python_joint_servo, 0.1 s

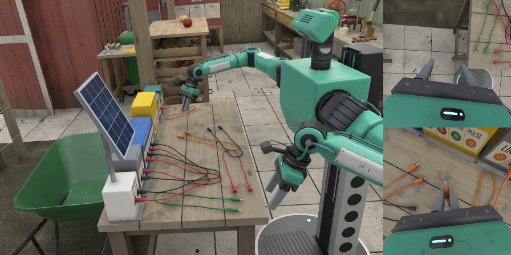R joints 85 86 -88 106 93 -63 -9, 552 -497 939, 38 20 -91, 48 -88 0, 13. L joints 128 105 -107 135 90 -87 17, 397 448 1034, 41 -10 -91, -25 -97 0, 66. Torso joints 586. Base. Camera 661 1137 1610, -8 -90 -44, -99 12 -8
right.servo_j([1.492, 1.501, -1.533, 1.853, 1.618, -1.096, -0.161])
right.gripper.move(0.013)
left.servo_j([2.241, 1.826, -1.872, 2.354, 1.571, -1.513, 0.304])
left.gripper.move(0.066)
torso.move(0.586)
base.move(0.000, 0.000, 0.000)

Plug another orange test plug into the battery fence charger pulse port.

right.servo_j([1.484, 1.465, -1.528, 1.857, 1.512, -1.095, 0.067])
right.gripper.move(0.000)
